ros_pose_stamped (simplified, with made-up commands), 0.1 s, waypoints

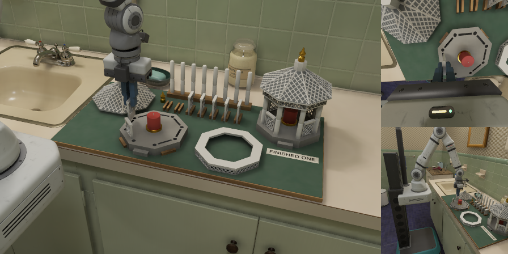R 423 -131 907, 0 0 -100, 5 -100 0, 7. Base. Camera -342 -560 1413, 78 27 -56, 34 -94 2
pose: {position: {x: 0.4233, y: -0.1309, z: 0.9071}, orientation: {x: -1.000, y: -0.025, z: -0.002, w: 0.002}}
gripper: {position: 0.0075}
base: {forward: 0.0000, left: 0.0000, turn_left: 0.000}

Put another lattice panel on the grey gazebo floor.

pose: {position: {x: 0.4191, y: -0.1280, z: 0.8981}, orientation: {x: -1.000, y: -0.026, z: 0.000, w: 0.003}}
gripper: {position: 0.0065}
